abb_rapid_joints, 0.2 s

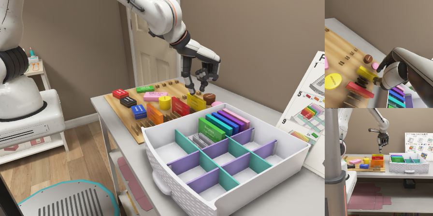R joints 32 23 103 36 33 -76, 650 -261 121, 3 0 -100, 100 0 3, 9, tips 21 45 176, 22 88 178, 9 62 105, -14 58 93, -30 55 84. Torso joints 482. Base. Camera 214 -832 406, 40 80 -45, 88 -47 -5
MoveAbsJ [32.2,22.6,102.6,36.4,32.8,-75.7], vmax, fine, tool0;
g_MoveTo 8.6;
Set_thumb [21.0,45.2,176.5];
Set_index [22.3,88.3,178.0];
Set_middle [8.8,61.8,105.1];
Set_ring [-14.1,57.8,93.2];
Set_little [-30.2,55.3,84.5];
Set_torso [481.8];
Set_base [0.0,0.0,0.0];

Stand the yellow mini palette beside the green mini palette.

MoveAbsJ [29.4,23.4,102.5,35.7,30.9,-72.7], vmax, fine, tool0;
g_MoveTo 8.2;
Set_thumb [21.4,45.8,176.5];
Set_index [22.1,88.2,177.9];
Set_middle [8.7,61.9,105.5];
Set_ring [-14.1,57.1,94.2];
Set_little [-29.7,55.5,84.6];
